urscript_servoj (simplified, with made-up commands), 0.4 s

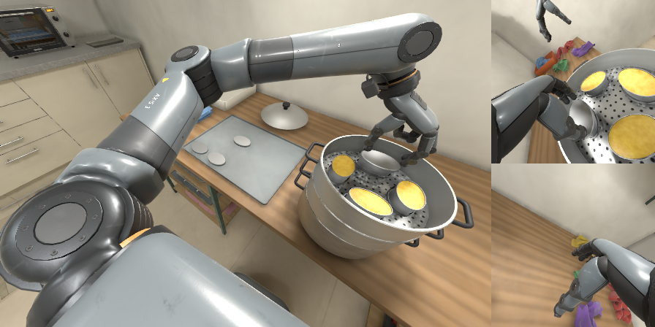R joints 81 138 -63 116 -77 71 -152, 400 -442 309, 1 0 -100, 90 -43 1, 96, tips 17 -13 122, 29 106 123, 6 107 125, -18 107 121. L joints 93 40 -64 93 115 -64 -23, 518 -118 231, 0 -3 -100, 9 100 -3, 59, tips 17 -9 124, 27 -84 124, 6 -85 125, -13 -40 67. Torso joints 571. Base. Camera 118 38 503, 57 32 -76, 49 -87 0
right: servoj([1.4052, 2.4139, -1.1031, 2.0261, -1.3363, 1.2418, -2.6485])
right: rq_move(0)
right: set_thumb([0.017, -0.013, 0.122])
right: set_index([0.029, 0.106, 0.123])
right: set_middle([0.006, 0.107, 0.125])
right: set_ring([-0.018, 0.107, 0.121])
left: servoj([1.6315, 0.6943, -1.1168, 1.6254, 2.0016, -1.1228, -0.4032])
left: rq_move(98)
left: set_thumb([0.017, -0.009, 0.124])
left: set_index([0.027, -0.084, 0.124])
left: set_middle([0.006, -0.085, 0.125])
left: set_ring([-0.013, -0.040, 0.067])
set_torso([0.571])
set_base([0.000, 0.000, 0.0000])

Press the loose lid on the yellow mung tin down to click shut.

left: servoj([1.6370, 0.6856, -1.1170, 1.6118, 2.0045, -1.1340, -0.4031])
left: rq_move(120)
left: set_thumb([0.017, -0.015, 0.124])
left: set_index([0.027, -0.079, 0.124])
left: set_middle([0.006, -0.079, 0.125])
left: set_ring([-0.013, -0.040, 0.066])
set_base([0.000, 0.000, -0.0001])
